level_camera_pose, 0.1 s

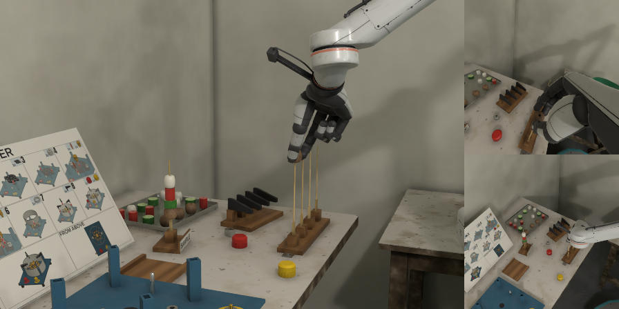R 140 291 1378, -31 93 18, 38 -5 92, 20, tips 21 45 177, 34 86 178, 9 87 178, -14 59 86, -31 57 78. Base. Camera 522, 0 21 98, 100 0 0
R535573595469593518538495592020t500500500i500500500m500500500r500500500l500500500 B500500500

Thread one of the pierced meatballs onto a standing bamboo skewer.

R535573595469593518538495592005t500504499i499499500m500499500r500499501
